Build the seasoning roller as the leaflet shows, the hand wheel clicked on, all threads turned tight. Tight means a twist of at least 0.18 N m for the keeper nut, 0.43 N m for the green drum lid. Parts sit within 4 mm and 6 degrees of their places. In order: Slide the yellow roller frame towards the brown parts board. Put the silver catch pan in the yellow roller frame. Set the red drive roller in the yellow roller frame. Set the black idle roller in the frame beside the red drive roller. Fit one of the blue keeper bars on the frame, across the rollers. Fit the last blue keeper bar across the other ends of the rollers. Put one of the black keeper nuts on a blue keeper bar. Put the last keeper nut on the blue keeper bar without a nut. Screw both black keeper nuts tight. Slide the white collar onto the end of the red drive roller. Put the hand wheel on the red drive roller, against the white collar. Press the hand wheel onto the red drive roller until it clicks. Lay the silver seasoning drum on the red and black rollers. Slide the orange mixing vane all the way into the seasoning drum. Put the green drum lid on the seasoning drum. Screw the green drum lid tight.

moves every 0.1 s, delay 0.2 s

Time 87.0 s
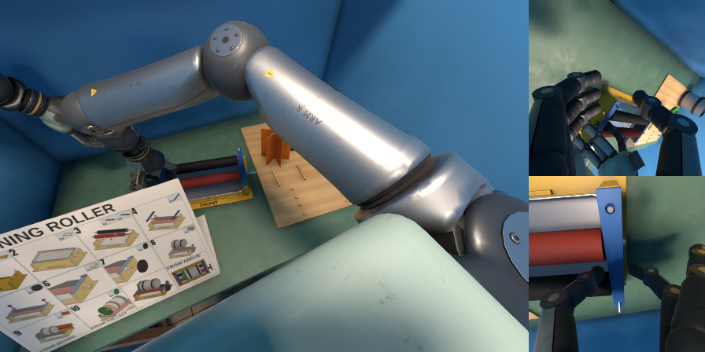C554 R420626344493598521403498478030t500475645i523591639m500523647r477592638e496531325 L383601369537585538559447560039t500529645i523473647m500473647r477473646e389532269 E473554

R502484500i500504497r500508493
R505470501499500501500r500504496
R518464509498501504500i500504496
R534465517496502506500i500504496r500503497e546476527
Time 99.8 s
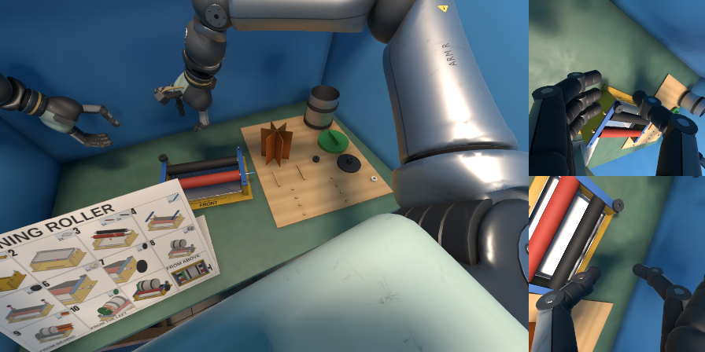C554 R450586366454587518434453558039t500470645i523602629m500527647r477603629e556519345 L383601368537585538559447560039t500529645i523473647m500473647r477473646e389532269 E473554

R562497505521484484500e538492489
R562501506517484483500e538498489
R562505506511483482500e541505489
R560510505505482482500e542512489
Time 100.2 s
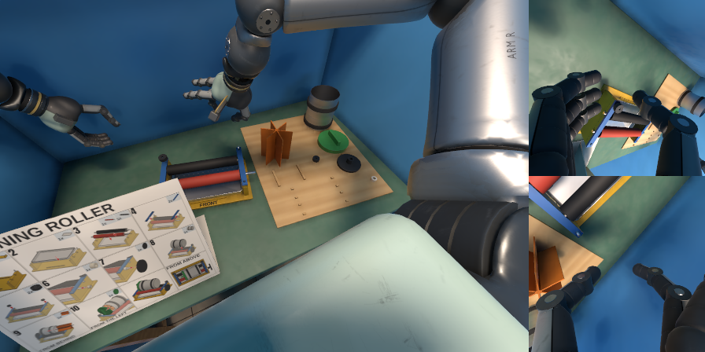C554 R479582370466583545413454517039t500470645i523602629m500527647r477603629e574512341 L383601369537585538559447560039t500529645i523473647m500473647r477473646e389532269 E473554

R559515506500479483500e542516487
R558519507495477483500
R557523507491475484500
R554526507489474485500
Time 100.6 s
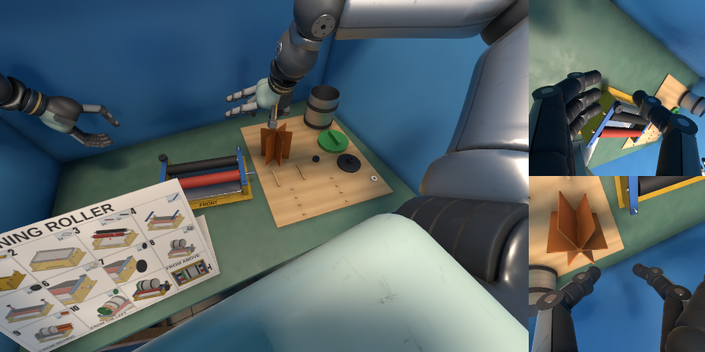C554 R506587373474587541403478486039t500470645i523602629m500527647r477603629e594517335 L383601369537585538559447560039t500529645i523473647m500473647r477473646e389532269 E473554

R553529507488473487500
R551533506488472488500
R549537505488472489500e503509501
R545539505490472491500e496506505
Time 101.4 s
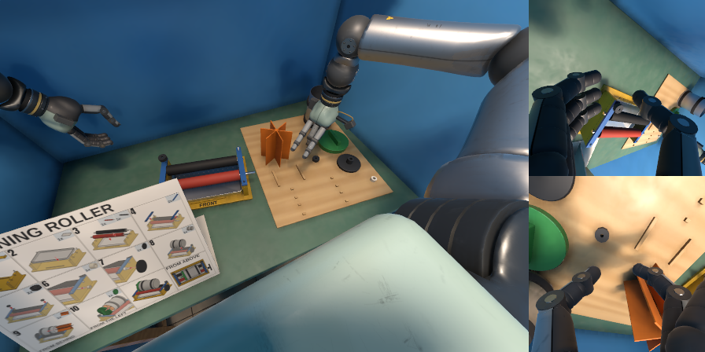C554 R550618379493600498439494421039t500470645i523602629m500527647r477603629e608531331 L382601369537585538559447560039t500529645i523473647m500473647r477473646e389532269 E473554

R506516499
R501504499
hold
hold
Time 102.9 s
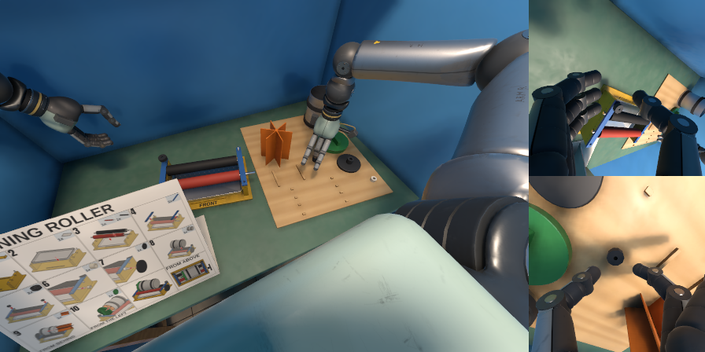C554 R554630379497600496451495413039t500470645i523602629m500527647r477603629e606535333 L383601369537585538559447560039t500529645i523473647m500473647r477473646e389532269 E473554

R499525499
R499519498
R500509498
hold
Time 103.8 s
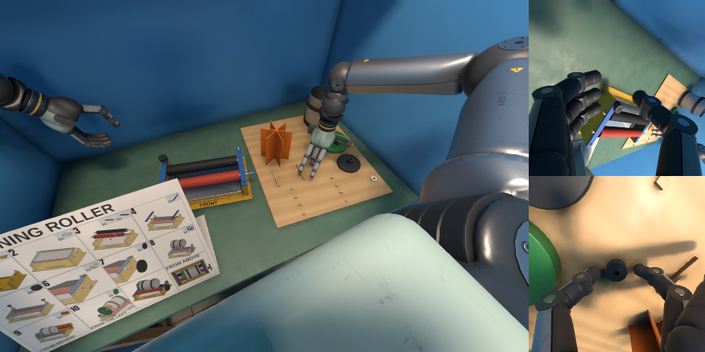C554 R554641379497600496449495414041t500470645i523602629m500528647r477603629e605538335 L383601369537585538559447560039t500529645i523473647m500473647r477473646e389532269 E473554

Rm500495500
Rt500505500m500496500
Rt500505500m500496500
Rm500496500
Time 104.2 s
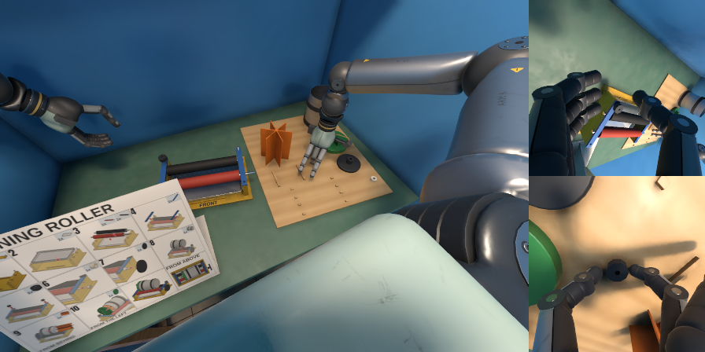C554 R554641379497600497449495414031t500473645i523602629m500522646r477603629e605538335 L383601369537585538559447560039t500529645i523473647m500473647r477473646e389532269 E473554

Rt500505500m500496500
Rt500505500m500496500
Rt500503499m500495498
Rt500508497i500496503m500488495r500497503
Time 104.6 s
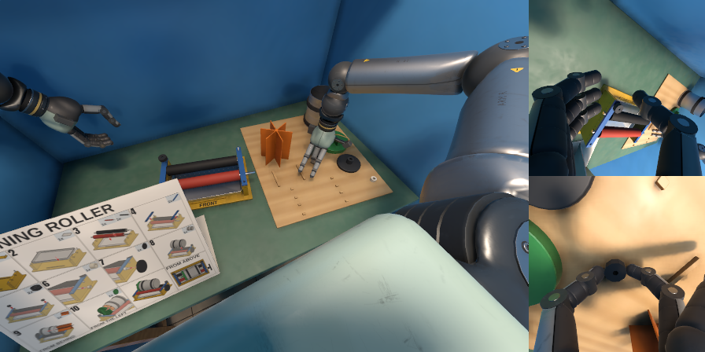C554 R554641379497600497449495414025t500476645i523602629m500519647r477603629e605538335 L383601369537585538559447560039t500529645i523473647m500473647r477473646e389532269 E473554

Rt500512495i500494505m500482492r500493506
Rt500513496i500494505r500492506
Ri500494505m500483493r500493506
Ri500494505r500494505
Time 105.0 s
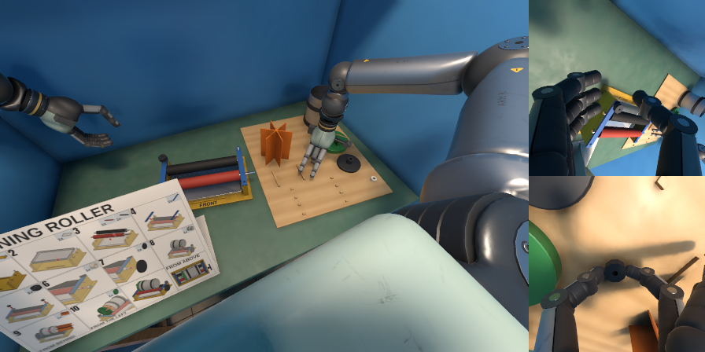C554 R554641379497600496449495414022t500477644i523598632m500517645r477599633e605538335 L383601369537585538559447560039t500529645i523473647m500473647r477473646e389532269 E473554

Ri500493505r500493504
Ri500493504
Ri500493504r500497502 Lt500501501i500498500m500499501r500498501
Ri500493504 Lt500510504i500484503m500490503r500482503
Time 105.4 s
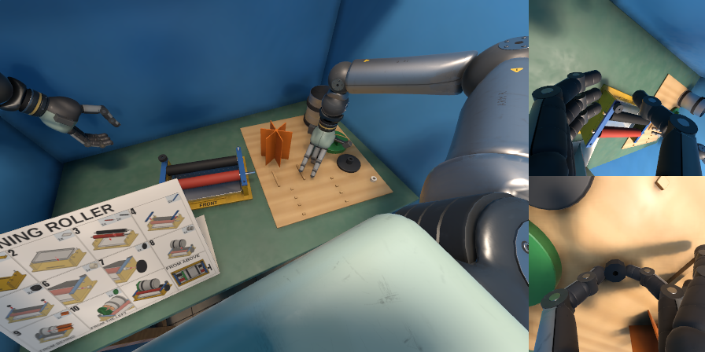C554 R554641379497600496449495414022t500477644i523591638m500517645r477589640e605539335 L383601369537585538559447560039t500529645i523473647m500473647r477473646e389532269 E473554

Ri500493504 Lt500527505i500460501m500473504r500456500
Ri500493504 Lt500538501i500444493m500461500r500440490
Lt500536498i500443481m500464497r500445482
Ri500496502 Lt500524496i500462482m500477496r500469486
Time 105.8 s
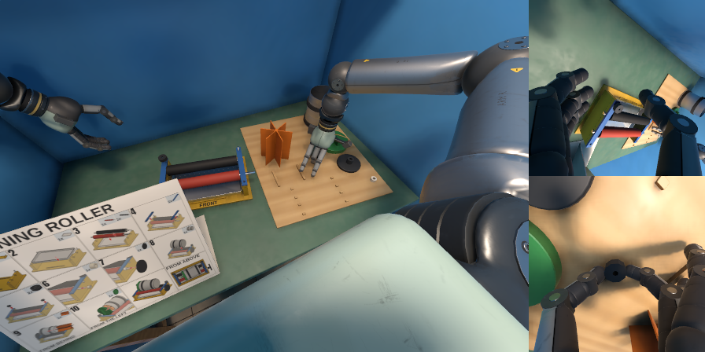C554 R554641379497600496449495414022t500477644i523583643m500517645r477586642e605539335 L383601369537585538559447560070t500543649i523448650m500456651r477445650e389532269 E473554

Lt500515496r500487491
Li500491493r500491493
hold
R500494498 L502499498498497499500t500499499m500502500r500495496
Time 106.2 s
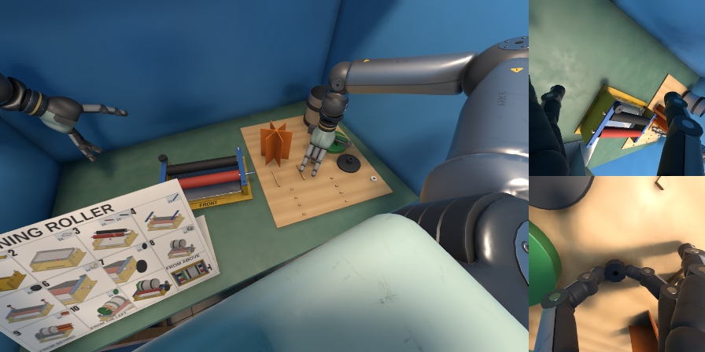C554 R554641379497600496449495414022t500477644i523578645m500517645r477586642e605539335 L383601369537585538559447560126t500572646i523400632m500427647r477404634e389532269 E473554

R500480498 L505497497494490497500t500495499m500506499
R497463499500498501500 L509495496489481495500t500491500m500509500
R491450499501493500500 L514496495484472493500t500490499m500510499
R483443498504488500500 L518498494481466492500t500490500m500510500
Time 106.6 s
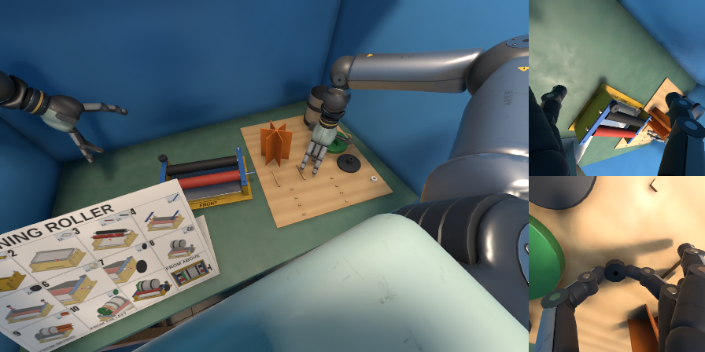C554 R554635379497600496449495414022t500477644i523578645m500517646r477586642e606538334 L384600368536586536551449570122t500571645i523398629m500431647r477397629e389532269 E473554

R473441497508483501500 L521500494480462492500t500492500m500510500
R467446495512481502500e495478497 L521501493481461494500t500493500m500511500e513496510
R463450495515480502500e494472495 L522502493481461494500t500494500m500511500e513493508
R459453495518478501500e491472496 L523502493482460495500t500494500m500511500e514491509
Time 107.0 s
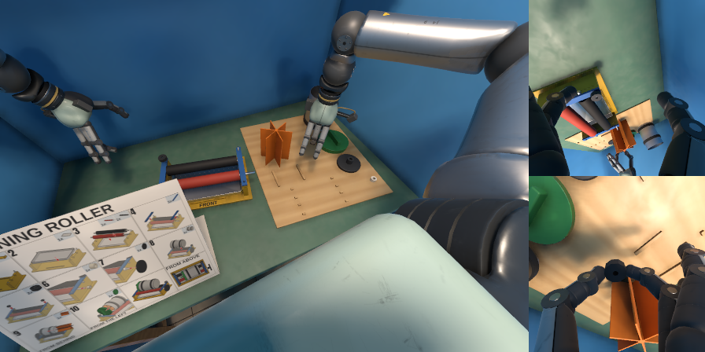C554 R547614379495600502464500407022t500477644i523578645m500517646r477586642e606531332 L390600367530591530508466594102t500561645i523397629m500442647r477397629e393531273 E473554

R454457494519477500500e485474500 L523503493483459496500t500493500m500511500e515492510
R449464494517476498500 L523504494484459497500t500492499m500512500e517491510
R445473495513476495500 L522506494485459498500t500491499m500512500e519494512
R440483496506474492500 L521506494486459499500t500491500m500512500e520495512
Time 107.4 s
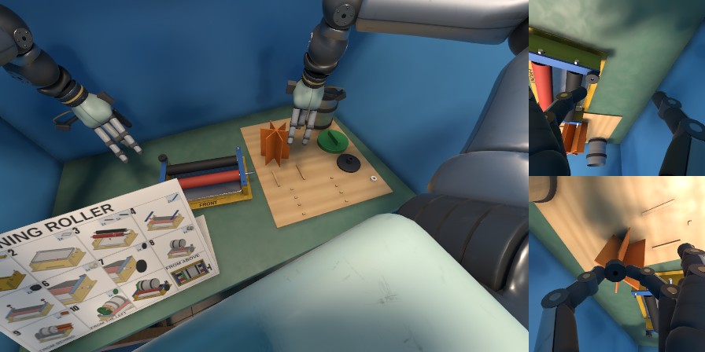C554 R526592377489595528500528404022t500477644i523578645m500517646r477587642e603519330 L401601365521596519444496582079t500554646i523397629m500457647r477397629e397527275 E473554

R439497497496473488500 L521509494487458500500t500491500m500505500e521497513
R440510497488473486500 L520509495488458501500t500491500m500505500e523499514
R442521497484473486500 L519512495489458502500t500491500m500504500e524502515
R448532497483474488500 L516513495491462503500t500491500e522505514
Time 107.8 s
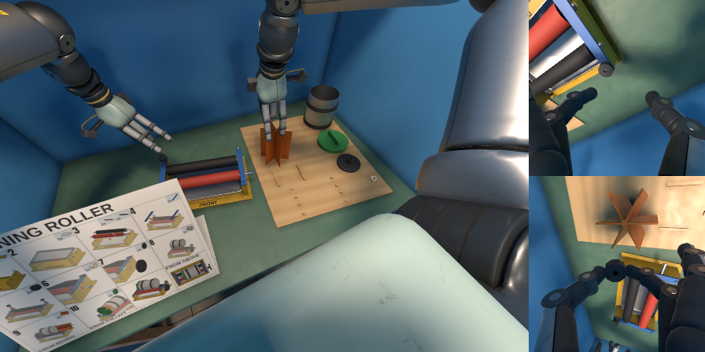C554 R501587376491596526541528413022t500477644i523578645m500517646r477587642e581507335 L411605363513599510406509534059t500544645i523397629m500468647r477397629e404524280 E473554

R456540498486475492500 L511514496493471503500t500490500e518508511
R465542498490478495500 L506511497496481502500t500492499i500501501m500513497r500502501e514507509
R479538498495484498500 L503505497t500499500i500500499m500500499r500500499e508508507
R490527498498491500500 L501500497500498500500t500499500m500498500r500499499e504505504
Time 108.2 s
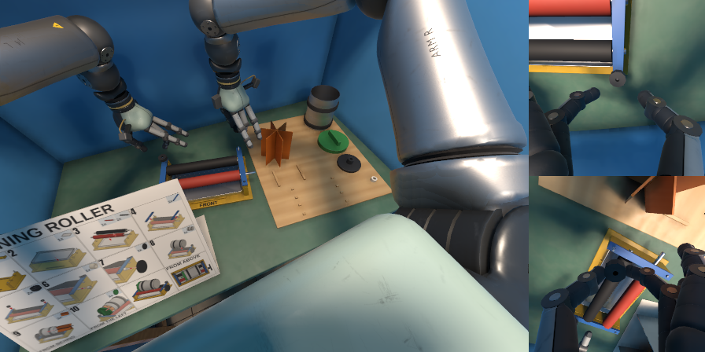C554 R482600374502600504571502430022t500477644i523578645m500517646r477587642e546509340 L416610361506600502401506487047t500536645i523397629m500471647r477397629e413525284 E473554

R497513498 L501499497t500498500
Li500496496r500499500
R501499499501500500500 Li500496496
hold
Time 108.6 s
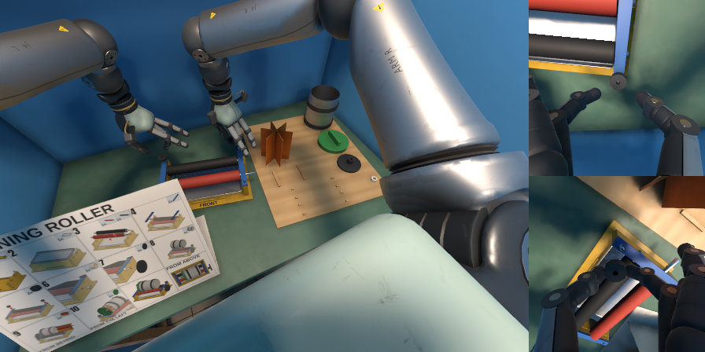C554 R475612374504600499581496442022t500477644i523578645m500517646r477587642e536516342 L417611361505600502402506479042t500532645i523401632m500472646r477397628e413526285 E473554

hold
hold
R502499499
L500499498
Li500496496
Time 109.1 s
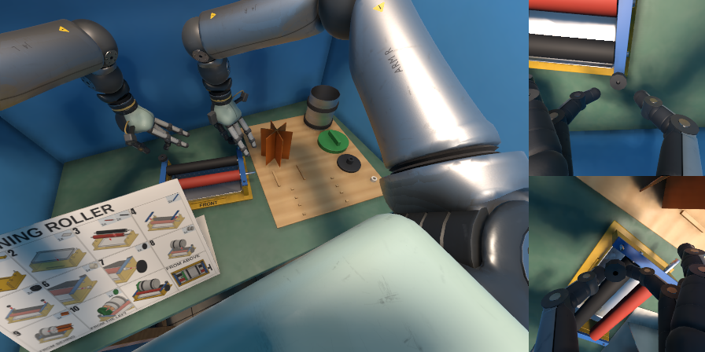C554 R475612374504600500581496442022t500477644i523578645m500517646r477587642e536516342 L417612361506600502402506479041t500531645i523401632m500472646r477397629e413526285 E473554

hold
hold
R508506501 Li500496496
R515513502501501500500
R513515501
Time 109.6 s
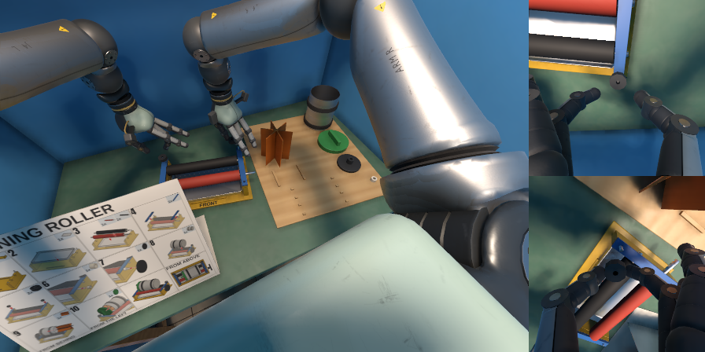C554 R476613374504600500581497442022t500477644i523578645m500517646r477587642e537516342 L417611361506600502402506479041t500531645i523401633m500472646r477397629e413526285 E473554

R505512500 Li500496496
R500511498
R499510498
R500508498 Li500496496
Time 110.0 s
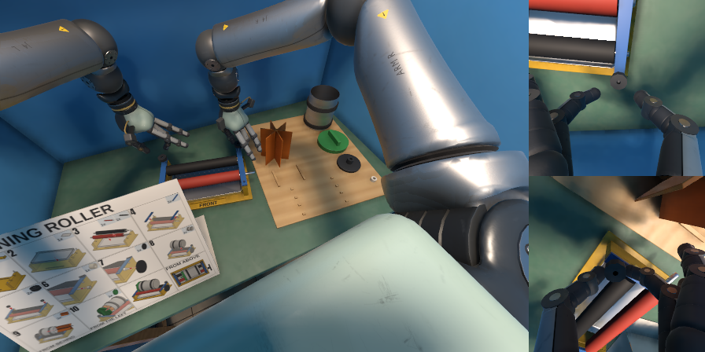C554 R480619375504600500581497441022t500478644i523578645m500517645r477587642e540519344 L417611361505600502402506479041t500531645i523402633m500472646r477397629e413526285 E473554

Rt500512496m500484495
hold
hold
L501512498i500496496
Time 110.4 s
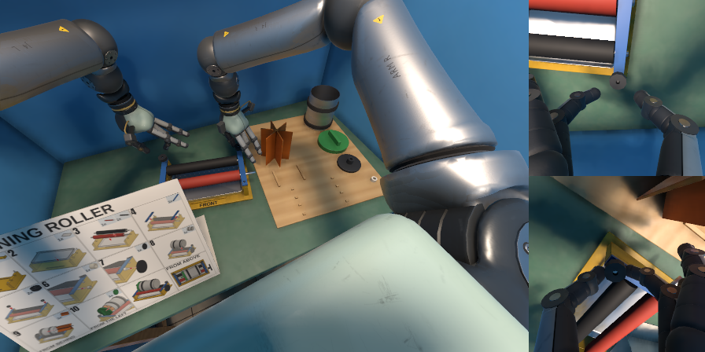C554 R480621375504600500581497441022t500477644i523578645m500517646r477587642e540521344 L417612361506600502402506479041t500531645i523402633m500472646r477397629e413526285 E473554

L501524498
R500499499 L501527498
L501522499i500494494
L500512499500500500500
L500503498
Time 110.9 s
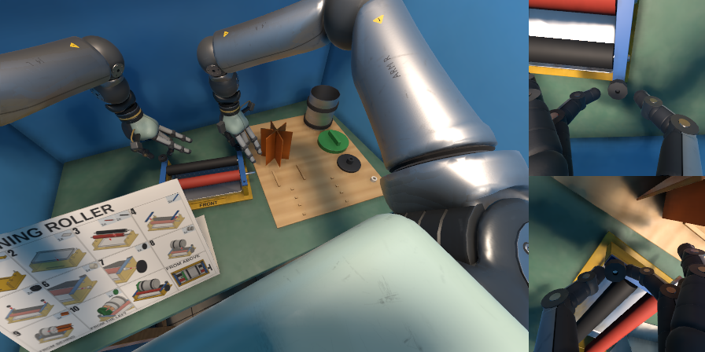C554 R480621375504600500581497441022t500477644i523578645m500517646r477587642e540521344 L417620361506600501402506479041t500531645i523402633m500472646r477397629e412530286 E473554

Li500496496
hold
hold
hold
Lt500497500m500503500
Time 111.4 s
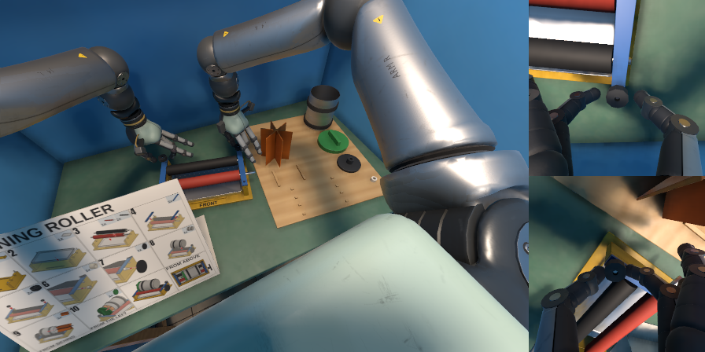C554 R480621375504600500581497441022t500477644i523578645m500517646r477587642e540521344 L417623361506600501402506479041t500531645i523401632m500472646r477397629e413532286 E473554

Lt500495500i500496496m500505500
Lt500495500
Lt500495500m500504500
Lt500495500m500504500
Lt500495500m500504500
Lt500495500m500504500
